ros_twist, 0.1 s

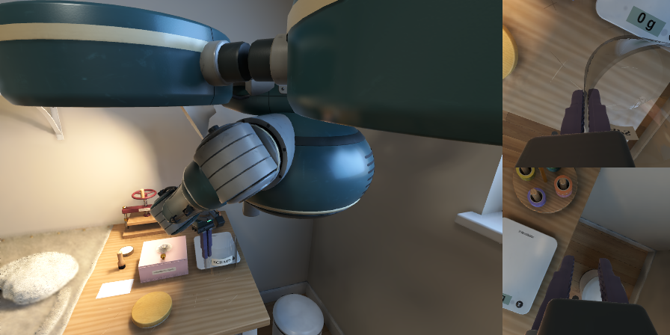R 341 -395 281, 31 -22 -92, -45 -89 6, 26. L 291 -58 144, -1 1 -100, -26 -96 -1, 4. Camera -138 454 647, 44 -84 -30, -88 -47 2

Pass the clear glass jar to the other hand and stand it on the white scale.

right_twist: {linear: {x: -0.085, y: 0.196, z: -0.090}, angular: {x: 0.18, y: 0.32, z: 0.19}}
right_gripper: {position: 0.026}
left_twist: {linear: {x: 0.020, y: -0.022, z: 0.002}, angular: {x: -0.01, y: -0.03, z: 0.00}}
left_gripper: {position: 0.000}
